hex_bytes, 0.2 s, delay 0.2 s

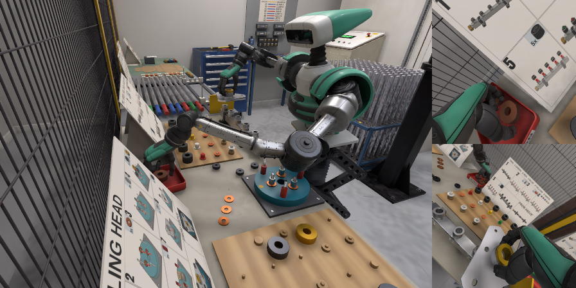R 67 324 1118, 0 100 -1, -86 0 -50, 39, tips 16 19 124, 24 73 125, 6 74 125, -10 43 55, -22 42 51. L -182 457 626, 0 100 -1, 100 0 4, 39, tips 15 -10 125, 15 -83 125, 6 -43 74, -10 -40 65, -22 -39 59. Base. Camera 480, 1 48 88, 100 -1 0

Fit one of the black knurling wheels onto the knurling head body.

800800800800800800BF58008008008008008008008008008008008008008008007ED87463B8018008708EC800800800800800800800800800800800800800800800800800800
